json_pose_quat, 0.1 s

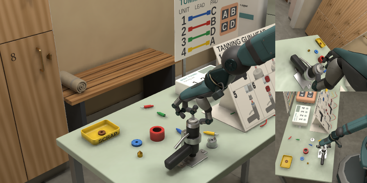R 476 162 126, 0 0 -100, 94 33 0, 29, tips 16 17 107, 16 78 108, 6 44 74. Camera -244 815 704, 75 -49 -44, -57 -82 -5
{"arm": {"position": [0.476, 0.162, 0.126], "rotation": [0.001, 0.577, 0.817, 0.000], "gripper": 0.029, "thumb": [0.016, 0.017, 0.107], "index": [0.016, 0.078, 0.108], "middle": [0.006, 0.044, 0.074]}}

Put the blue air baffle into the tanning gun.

{"arm": {"position": [0.476, 0.163, 0.132], "rotation": [0.000, 0.577, 0.817, 0.000], "gripper": 0.028, "thumb": [0.016, 0.017, 0.106], "index": [0.016, 0.077, 0.108]}}
